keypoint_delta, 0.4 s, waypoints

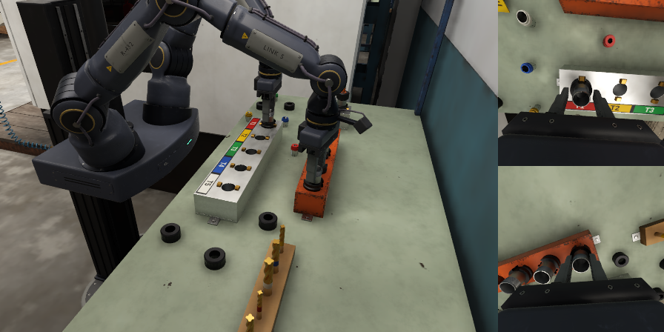R 153 421 648, -1 100 0, -54 0 -84, 32. L 63 422 978, 0 100 0, -32 0 -95, 47. Base. Camera 1369, 0 53 85, 100 -1 0

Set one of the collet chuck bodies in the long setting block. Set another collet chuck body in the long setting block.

R500474500484500474517500526 L501476501501501504498501495 B500500500
